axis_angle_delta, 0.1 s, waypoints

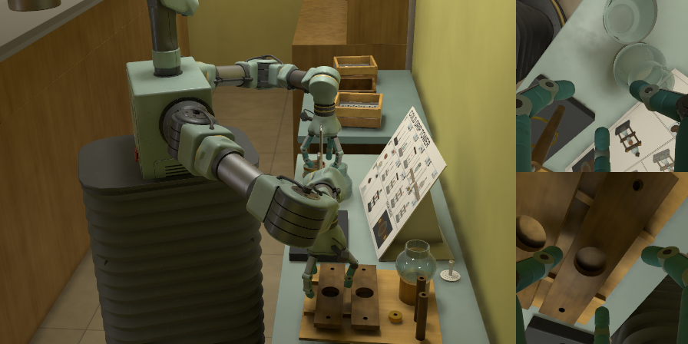R 302 -326 62, 0 0 -100, -93 38 0, 90, tips 0 -53 147, 46 27 147, -46 27 147. L 466 148 136, 1 0 -100, 60 80 1, 64, tips 0 40 146, 35 -20 146, -35 -20 146. Base. Camera -118 -1537 933, 20 88 -42, 97 -24 -4

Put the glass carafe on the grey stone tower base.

right position: 0.0 0.0 0.0; gripper: 9.1; thumb: 0.0 0.0 0.0; index: 0.1 0.0 0.0; middle: -0.1 0.0 0.0
left position: 4.1 2.4 0.6; rotation: -0.07 0.14 0.99 4.6; gripper: 6.5; thumb: 0.0 0.0 0.0; index: 0.0 0.0 0.0; middle: 0.0 0.0 0.0
base: 0.0 0.0 0.0
